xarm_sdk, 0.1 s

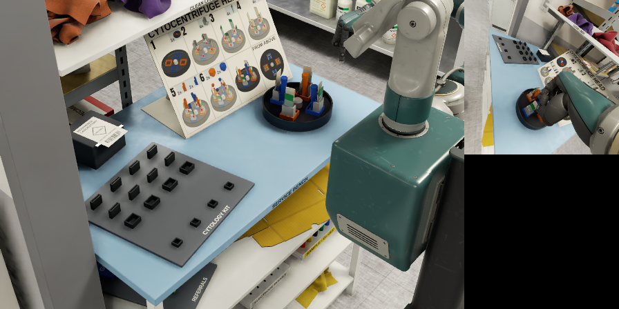R 444 -444 210, 5 24 -97, 59 78 22, 0, tips 20 44 92, 16 59 127, 6 43 83, -10 39 70, -22 38 61. Base. Camera -343 834 1113, 52 -56 -64, -74 -68 0
arm.set_servo_cartesian([444.3, -444.4, 210.4, 167.0, -5.8, 144.4])
arm.set_gripper_position(0)
arm.move_thumb(20.4, 43.9, 92.3)
arm.move_index(16.2, 59.3, 127.4)
arm.move_middle(6.0, 43.1, 82.6)
arm.move_ring(-9.8, 39.2, 70.2)
arm.move_little(-22.3, 38.3, 61.5)
base.move(0.0, 0.0, 0.0)

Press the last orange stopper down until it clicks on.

arm.set_servo_cartesian([444.8, -444.3, 210.1, 167.0, -5.8, 144.4])
arm.set_gripper_position(683)
arm.move_thumb(15.4, -7.1, 124.3)
arm.move_index(19.2, 100.3, 126.4)
arm.move_middle(4.0, 95.0, 125.6)
arm.move_ring(-12.8, 83.2, 122.2)
arm.move_little(-25.3, 63.3, 106.5)
base.move(0.0, -0.1, 0.0)
